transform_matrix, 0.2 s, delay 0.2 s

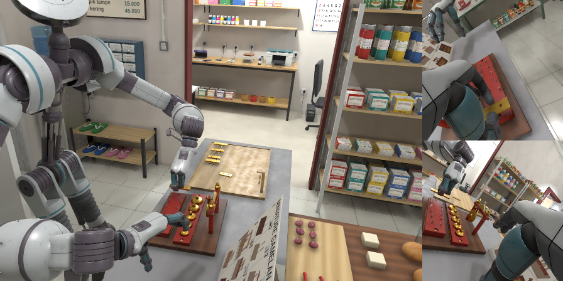R 620 -355 994, 22 43 -87, 37 79 48, 119, tips 21 -14 152, 30 130 154, 6 130 154. L 517 14 934, -3 2 -100, -13 99 3, 7, tips 24 -37 133, 28 -73 136, 9 -56 79. Base. Camera 909 -969 1620, -24 88 -41, 96 28 4
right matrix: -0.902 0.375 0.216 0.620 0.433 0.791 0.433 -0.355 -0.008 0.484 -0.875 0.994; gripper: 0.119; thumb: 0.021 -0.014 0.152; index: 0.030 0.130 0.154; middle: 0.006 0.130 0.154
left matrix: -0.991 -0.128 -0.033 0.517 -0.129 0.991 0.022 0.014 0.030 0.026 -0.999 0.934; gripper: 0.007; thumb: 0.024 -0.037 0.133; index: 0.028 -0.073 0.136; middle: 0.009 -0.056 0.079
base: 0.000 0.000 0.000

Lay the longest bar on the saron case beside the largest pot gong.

right matrix: -0.901 0.374 0.217 0.620 0.433 0.790 0.434 -0.355 -0.009 0.485 -0.874 0.994; middle: 0.006 0.130 0.155
left matrix: -0.990 -0.136 -0.032 0.514 -0.137 0.990 0.021 -0.013 0.029 0.025 -0.999 0.922; gripper: 0.000; thumb: 0.026 -0.046 0.129; index: 0.029 -0.066 0.133; middle: 0.009 -0.055 0.079
